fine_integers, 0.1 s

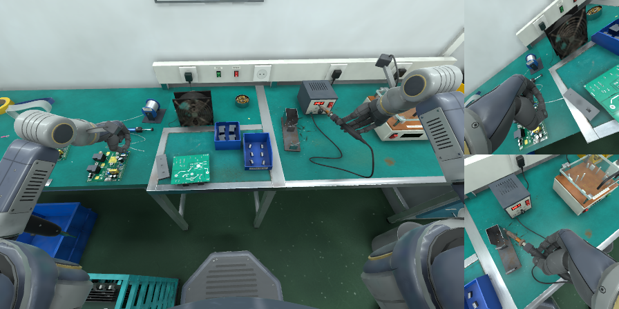R 527 -391 172, 13 56 -81, 51 -74 -43, 9, tips 22 39 123, 21 67 126, 3 59 126, -11 55 121, -28 56 109. L 486 326 133, 0 -8 -100, -100 -1 0, 0, tips 18 -40 107, 19 -50 108, 7 -45 64, -10 -42 57, -22 -41 52. Base. Head -2 54. Camera 106 -3 605, 58 -2 -81, -4 -100 0
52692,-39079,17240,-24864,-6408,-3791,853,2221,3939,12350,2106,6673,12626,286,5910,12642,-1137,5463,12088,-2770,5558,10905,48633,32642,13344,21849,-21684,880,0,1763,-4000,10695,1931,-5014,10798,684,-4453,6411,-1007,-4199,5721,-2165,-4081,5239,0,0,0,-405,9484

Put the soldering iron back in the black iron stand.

53704,-38872,13134,-24560,-5049,-4433,2,1851,7046,10746,2009,4634,11993,390,4990,12218,-1100,5018,11879,-2714,5493,10898,48635,32639,13373,21845,-21687,887,20,1850,-4501,10446,1987,-4601,10542,681,-4453,6449,-1056,-4147,5752,-2129,-4066,5277,-9,3,0,-402,9482
